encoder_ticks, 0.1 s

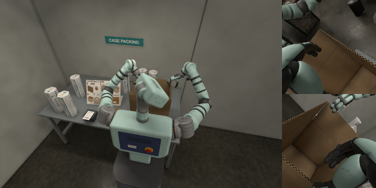R joints 71 49 -22 88 148 -126 12, 473 -169 502, -2 1 -100, 3 100 1, 38, tips 13 14 104, 18 65 106, 4 65 105. L joints 72 39 -22 98 149 -129 20, 417 86 498, -2 0 -100, 17 99 0, 81, tips 13 31 89, 18 -110 90, 4 -110 91. Torso joints 317. Base. Camera -449 -87 1157, 75 15 -64, 20 -98 0
2853,2609,1797,3049,3731,612,2184,38,13,14,104,18,65,106,4,65,105,2864,2487,1797,3160,3742,583,2277,81,13,31,89,18,-110,90,4,-110,91,317,0,0,2048

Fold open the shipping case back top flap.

2854,2607,1798,3054,3727,609,2175,39,12,14,104,18,65,105,4,65,105,2864,2483,1797,3164,3739,579,2266,81,13,31,90,17,-109,91,3,-110,92,317,0,0,2048
